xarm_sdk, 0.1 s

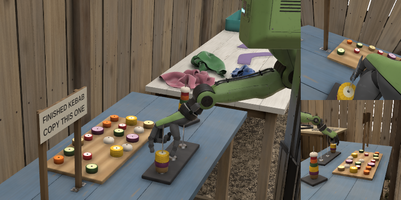R 313 -165 89, 15 30 -94, 90 -44 0, 34, tips 15 12 124, 15 80 125, 7 43 72, -10 40 64. Base. Camera 485 1280 802, -8 -93 -35, -100 8 3
arm.set_servo_cartesian([312.7, -165.5, 88.6, 179.8, -19.9, 63.9])
arm.set_gripper_position(304)
arm.move_thumb(14.6, 12.4, 124.4)
arm.move_index(15.0, 80.0, 125.3)
arm.move_middle(6.6, 43.4, 72.3)
arm.move_ring(-10.0, 39.7, 64.0)
base.move(0.0, 0.0, 0.0)

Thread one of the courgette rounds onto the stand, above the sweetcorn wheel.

arm.set_servo_cartesian([313.0, -165.2, 123.4, 179.8, -18.3, 65.4])
arm.set_gripper_position(282)
arm.move_thumb(14.6, 15.4, 124.4)
arm.move_index(15.0, 78.0, 125.3)
arm.move_middle(6.6, 43.5, 74.0)
arm.move_ring(-10.0, 40.0, 65.5)
base.move(-0.2, 0.0, 0.0)
